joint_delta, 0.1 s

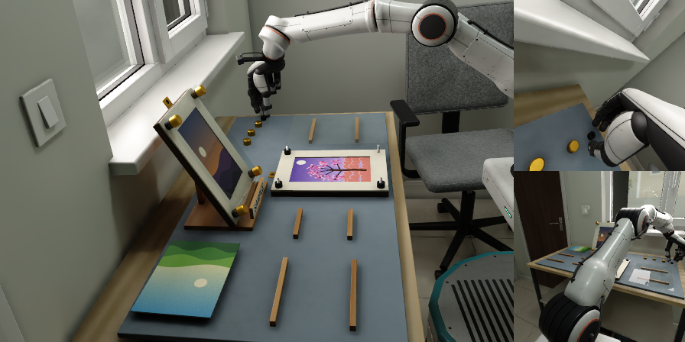R joints 19 49 50 -49 68 39, 799 -341 50, -1 1 -100, 41 -91 -2, 30, tips 21 41 176, 34 92 178, 9 92 178, -14 57 94, -30 55 85. Torso joints 327. Base. Camera 631 1179 632, 12 -88 -47, -99 -8 -10

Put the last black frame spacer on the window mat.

R500502515500481518499t500500500i500500500r500500500l501500500 B500500500
